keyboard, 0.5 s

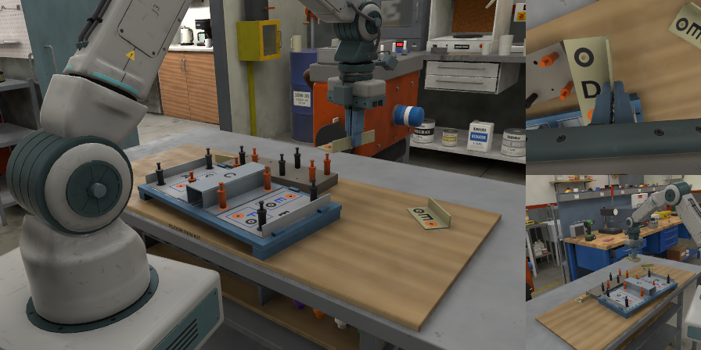R 172 248 852, -1 100 1, 58 1 -81, 2. Camera 1254, -2 35 94, 100 5 0

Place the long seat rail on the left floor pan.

> a138 r1 w23 q4 x2
